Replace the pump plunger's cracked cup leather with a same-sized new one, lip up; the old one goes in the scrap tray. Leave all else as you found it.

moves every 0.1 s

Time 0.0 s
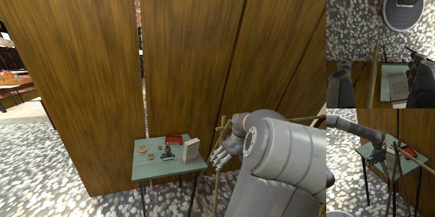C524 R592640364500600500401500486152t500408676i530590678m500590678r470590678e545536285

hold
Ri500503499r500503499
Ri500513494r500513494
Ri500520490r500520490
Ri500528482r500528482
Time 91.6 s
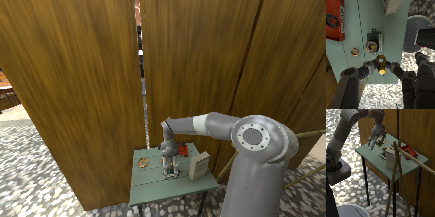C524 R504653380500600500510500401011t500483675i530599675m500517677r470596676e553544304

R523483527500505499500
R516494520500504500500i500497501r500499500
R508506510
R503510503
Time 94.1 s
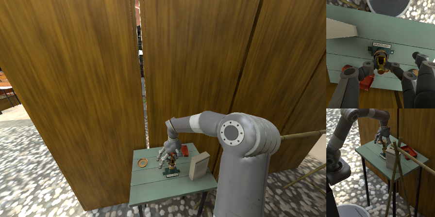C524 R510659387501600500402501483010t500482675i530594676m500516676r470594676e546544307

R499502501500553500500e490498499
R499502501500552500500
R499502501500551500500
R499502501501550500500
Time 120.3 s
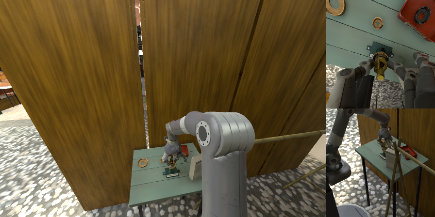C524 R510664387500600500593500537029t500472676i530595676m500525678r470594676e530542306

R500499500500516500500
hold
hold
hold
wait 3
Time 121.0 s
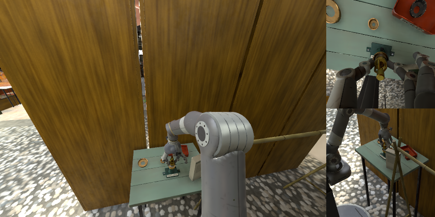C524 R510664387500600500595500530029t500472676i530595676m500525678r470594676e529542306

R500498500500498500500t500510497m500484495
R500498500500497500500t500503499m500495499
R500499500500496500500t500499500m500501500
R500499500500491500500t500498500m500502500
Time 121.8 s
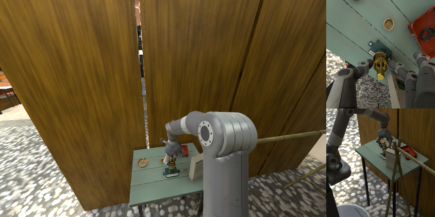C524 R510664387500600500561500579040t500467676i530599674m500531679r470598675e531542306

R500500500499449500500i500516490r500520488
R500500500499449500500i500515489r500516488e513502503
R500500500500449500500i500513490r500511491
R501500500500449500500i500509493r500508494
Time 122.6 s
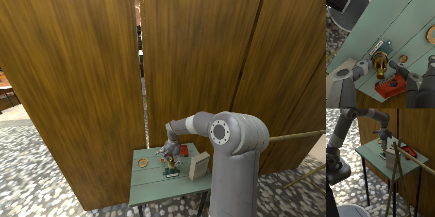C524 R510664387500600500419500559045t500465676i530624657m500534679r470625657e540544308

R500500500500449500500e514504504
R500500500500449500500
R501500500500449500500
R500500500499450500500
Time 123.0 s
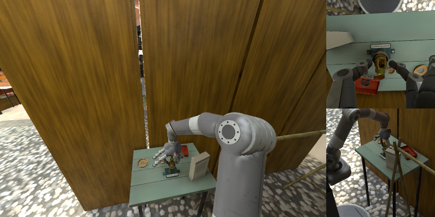C524 R510664387500600500401500483045t500465676i530625657m500534679r470624657e546545309

R500500500499450500500
R500500500500449500500
R500500500500449500500e516507504
R500500500500450500500
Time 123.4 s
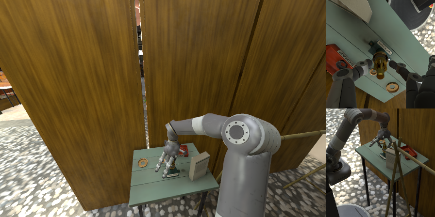C524 R510664387500600500443500418045t500465676i530625657m500534679r470624657e553548311

R501500501500450500500
R500500500500453500500
R499500500500471500500
hold
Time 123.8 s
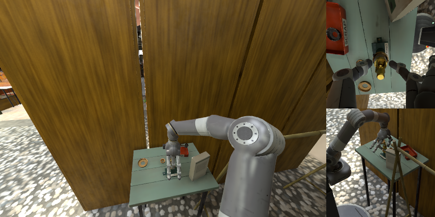C524 R510664387500600500504500400045t500465676i530625657m500534679r470624657e558550312

R500500500
hold
R500500500500500500500
hold
Rt500509500m500490500
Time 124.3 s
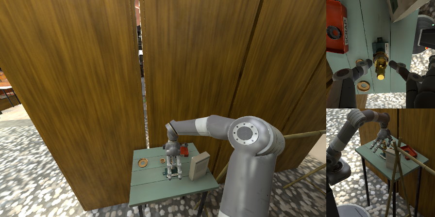C524 R510664387500600500505500400045t500465676i530625657m500534679r470624657e558550312

R500500499500499500500t500512500m500487500
Rt500512500m500487500
R500500500t500502500m500498499
R500501500499513500500t500506497i500497503m500488495r500498501
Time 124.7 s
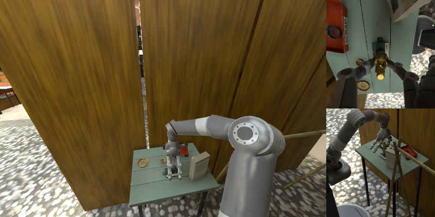C524 R510664387500600500506500400031t500472677i530625657m500526680r470624657e558550312

R500501500499535500500t500513494i500493506m500477490r500495505
R500500500500548500500t500519492i500493506m500470487r500493506
R500500500501552500500i500492506m500471488r500492506e488493495
R500500500500552500500t500519493i500492506m500470488r500492506
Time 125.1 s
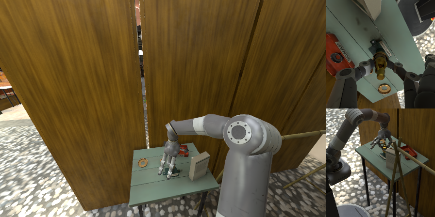C524 R510664387500600500444500417029t500473675i530618663m500525678r470618663e553548311

R500499500500552500500i500492506r500492506
R500499500500552500500i500492505r500492505
R500499500500551500500i500492505r500492505
R500499500500551499500i500492505r500492505
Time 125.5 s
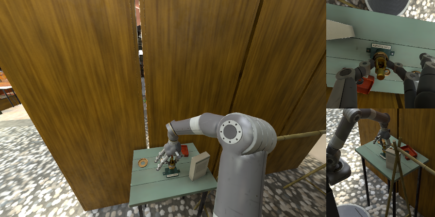C524 R510664387499600499401499484029t500473675i530608669m500525678r470607670e546545310

R500500500500552499500i500492505r500492505
R500499500500552500500i500492505r500492504
R500499500500552500500
R500500500500552499500e491498497
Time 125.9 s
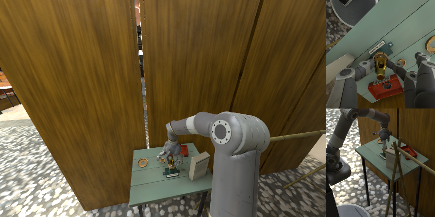C524 R510665387500600499420500561028t500473675i530599675m500525678r470598675e540544308

R500499500500551499500i500499500r500496501
R500499500500551500500
R500500500500550500500
R500500500500549500500i500498500
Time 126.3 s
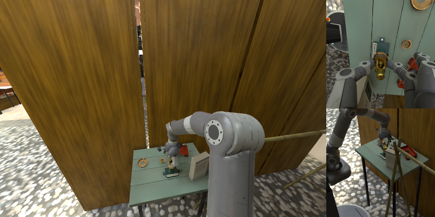C524 R510664387500600500488500599029t500473675i530598675m500525678r470594676e536543307

R500499500500549499500
R500499500500550499500i500497501
R500500500500550500500
R500500500500549500500
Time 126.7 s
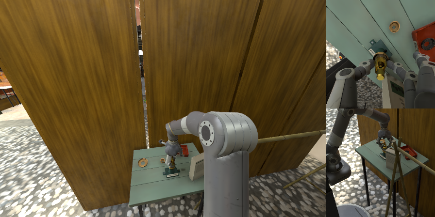C524 R510664387500600500561500580028t500473675i530595676m500525678r470594676e531542306

R500499500500549500500e495499499
R500499500500544500500
R500500500500526500500
hold
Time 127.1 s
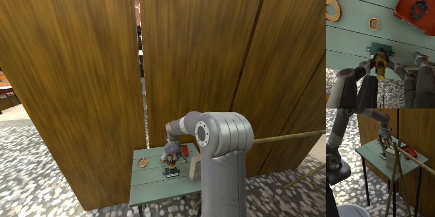C524 R510665387500600500595500531028t500473675i530594676m500525678r470594676e529542306

hold
hold
hold
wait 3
R500500500500499500500t500513496m500479493
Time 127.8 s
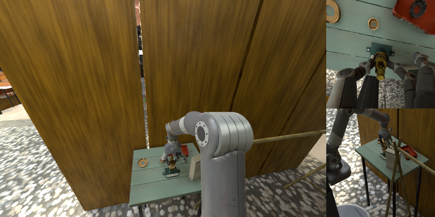C524 R510665387500600500595500531029t500473675i530594676m500525678r470594676e529542306

R500500500500497500500t500504499m500494498
R500500500500496501500t500499500m500501500
R500500500500492501500t500498500m500502500
R500500500500475500500t500497500m500503500
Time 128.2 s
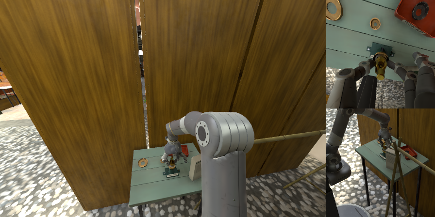C524 R510664387500600500593500538033t500471676i530594676m500527678r470594676e529542306

R500501500500457500500t500496500i500502499m500504500r500502499
R500500500500450500500t500493500i500515492m500506500r500516492
R500500499500448500500t500495500i500520489r500520489
R500500499500448500500i500520488m500503500
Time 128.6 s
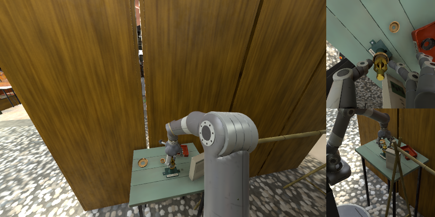C524 R510665387500600500544500590044t500465676i530606670m500533678r470607670e532542306

R500500500500449500500i500516488r500516489e512502503
R500500500499449500500i500511491r500511492
R501500500499449500500i500508494r500509493
R500500500500449500500
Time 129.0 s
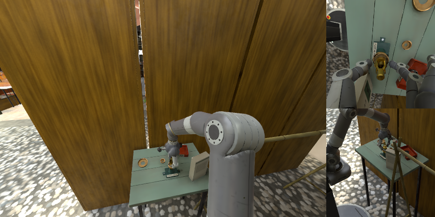C524 R510665387500600499466501594046t500464676i530623658m500534678r470622659e537543308

R500500500500449500500r500503497
R500500500500449500500
R501500501500450501500
R500500500500450501500r500503497e515505504
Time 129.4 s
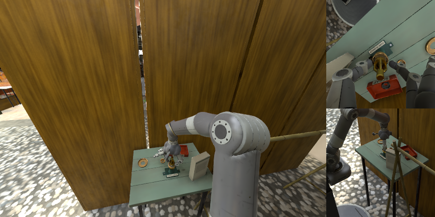C524 R510665387500600500409500541046t500464676i530624657m500534678r470622659e542544308

R500500500500449500500
R501500500500449500500
R500500500500449500500
R500500500500449500500
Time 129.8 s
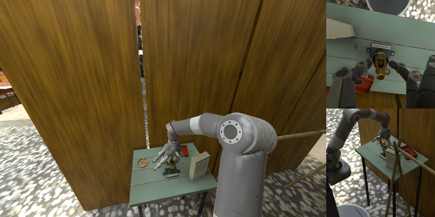C524 R510665387500600500407500463046t500464676i530624657m500534678r470622659e548546310

R500500500500450500500
R500500500500450500500e516507505
R500500500500449500500
R500500500500449500500
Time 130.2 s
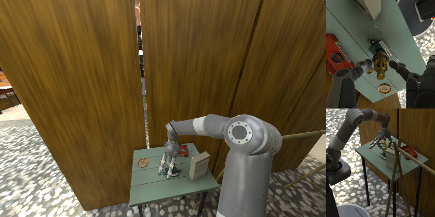C524 R510665387500600500461500408046t500464676i530624657m500534678r470622659e555549312

R500500500500453500500
R500500500500471500500
R500500500
hold
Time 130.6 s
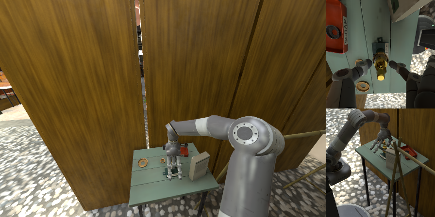C524 R510665387500600500506500400046t500464676i530624657m500534678r470622659e558551313

hold
R500500500500499500500t500504500m500495500r500502498
R501499500500498500500t500512500m500487500
R500499500500500500500
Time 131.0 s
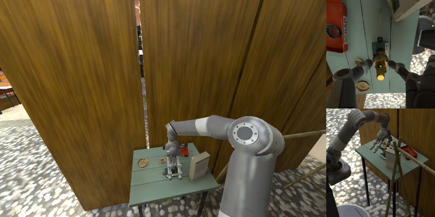C524 R510665387500600500507500400038t500468676i530624657m500529678r470622660e558551313

R500500500500505500500t500512500m500487500
R500500500500523500500t500503499m500493497
R500500500500541500500t500509496i500497503m500482492r500499500
R500501499500548500500t500516493i500493506m500471487r500496503e489494496
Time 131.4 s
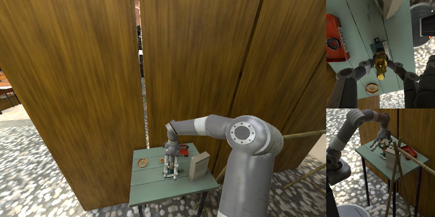C524 R510664387500600500473500404031t500471676i530624658m500526679r470621661e555549312

R500500500500549500500t500519493i500491507m500469487r500493505
R500499500500549500500t500520493i500490508r500494504
R500499500500549500500t500519493i500493505r500496503
R500499500500549500500i500496502
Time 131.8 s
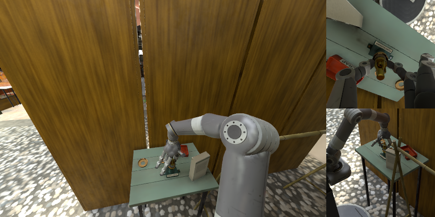C524 R510665387500600500414500449030t500472676i530611668m500525678r470607671e549546310

R500499500500549500500i500498502r500501499
R500499500500549500500i500495503
R500499500500549500500i500493504
R500499500500549500500
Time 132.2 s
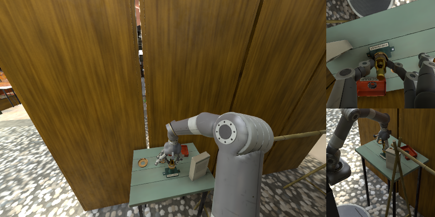C524 R510665387500600500403500523029t500472676i530606671m500525678r470604673e543544309

R500499500500549499500e491498498
R500499500500549499500i500496502
R501499500500549500500
R501499500500549500500i500496502r500505497
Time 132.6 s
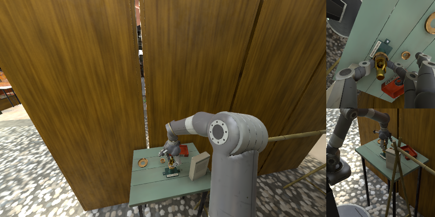C524 R510665387500600500446500584030t500472676i530600674m500525678r470603673e539543308

R500499500500549500500
R500499500500549500500
R500499500500549500500i500497501
R500499500500550500500
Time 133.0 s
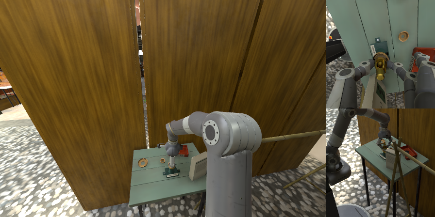C524 R510665387500600500520500598029t500472676i530597675m500525678r470608671e534542307

R501499499500546500500
R500499499500527500500
R500499500500509500500
hold
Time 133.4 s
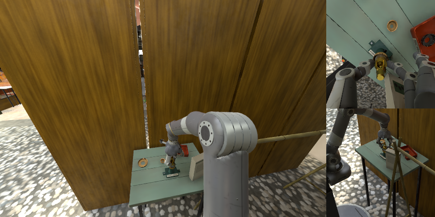C524 R510665387500600500560500580029t500472676i530595676m500525678r470608670e531542306

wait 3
R501498499
hold
hold
R500498499500517500500
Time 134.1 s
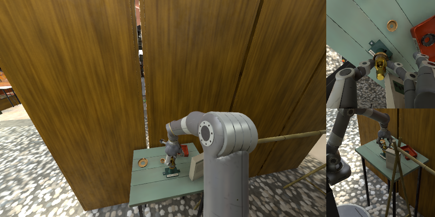C524 R510665387500600500560500580029t500472676i530595676m500525678r470608670e531542306

R500498499500534500500e498499500
R500498499500539500500
R501498499499536500500
R500498499499522500500
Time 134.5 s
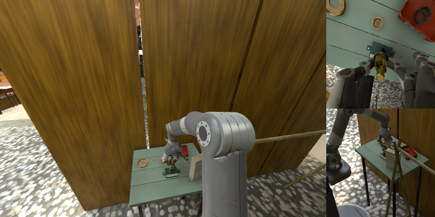C524 R510665387500600500593500538030t500472676i530595676m500525678r470608670e530542306

R500498500500508500500
hold
hold
hold
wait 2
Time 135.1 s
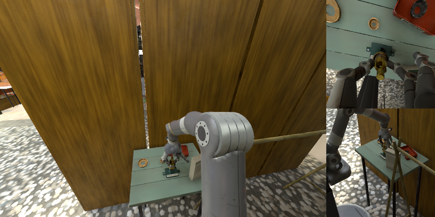C524 R510665387500600500595500532030t500472676i530595676m500525678r470608670e529542306

R500497499
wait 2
R500497499500499500500t500510497m500484495
R500497499500498500500t500499500m500499500
R500497499500496500500t500498500m500501500
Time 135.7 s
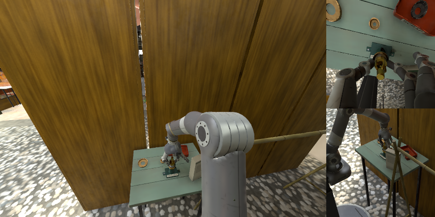C524 R510665386500600500594500534031t500471676i530595676m500526679r470608670e529542306

R500498500500492500500t500497500m500502500
R500499500500476500500t500497499m500503499
R500500500500459500500t500494500i500508496m500506499r500505497
R501500499500452500500t500496500i500517491r500510492
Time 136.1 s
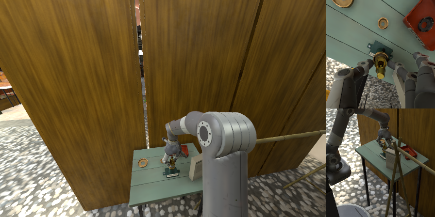C524 R510664387500600500575499566039t500468675i530597675m500530678r470608670e531542306

R501500499499451500500i500520488r500510492
R500501500499451500500i500516489r500508494
R500501500500451501500t500499500i500513490
R500500500500450501500i500509492r500512490e512502502
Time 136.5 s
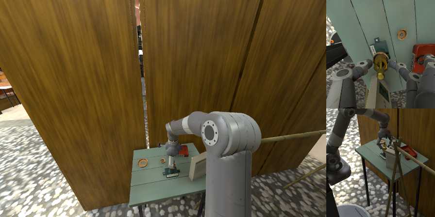C524 R510664386500600500509500600045t500465676i530618663m500534678r470616665e534542306

R501499500500449500500i500506495r500509492
R500500500500449500500i500503497r500505496
R499500500500449500500r500504496
R500500500500464500500i500501499
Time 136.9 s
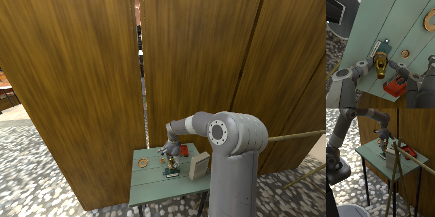C524 R510664387500600500434500576045t500465676i530624657m500534678r470622659e539543307

R501500500500486500500r500502498
hold
hold
hold
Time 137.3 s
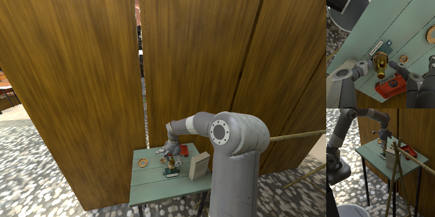C524 R511664387500600500426500567045t500465676i530624657m500534678r470625657e540543308

hold
R500501500
R500502500
hold
hold
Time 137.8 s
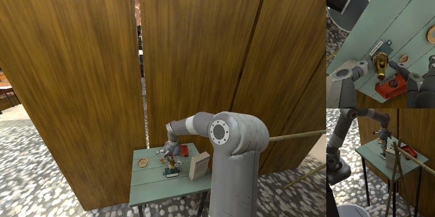C524 R511665387500600500426500567045t500465676i530624657m500534678r470625657e540543308

R499499500500499500500t500501500m500499500
R499499501500498500500t500510500m500490500
Rt500512500m500488500
R500500500500505500500t500512500m500488500
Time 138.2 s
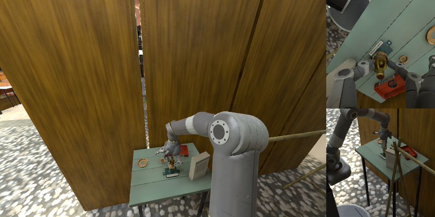C524 R510665387500600500425500566033t500470676i530624657m500527678r470625657e540543308

R500500500500522500500t500501500m500496500
R499500500500539500500t500506498i500497503m500489496r500497503
R499500500500547500500t500513495i500495504m500478491r500493506e493499499
R500500500500548499500t500519492i500493506m500472487r500493506
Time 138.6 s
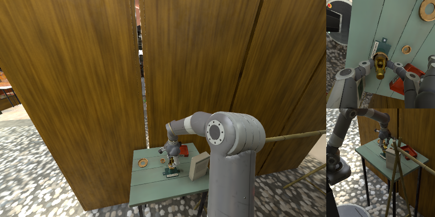C524 R510665387500600500467500594030t500472676i530622659m500525678r470622659e537543307

R500500500500548500500i500492506m500473488r500492506
R500499500500548500500t500520493i500492506m500471488r500492506
R500499499500548500500i500492506r500492506
R500499500500545500500i500492505r500492505
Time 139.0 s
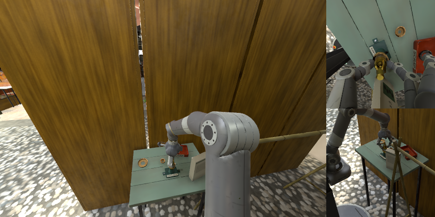C524 R510665387500600500538500592029t500472675i530613666m500525678r470613667e533542307

R502499499500528499500i500492505r500492505
R504499498500510500500i500492505r500492505
Ri500492505r500492505
Ri500492504
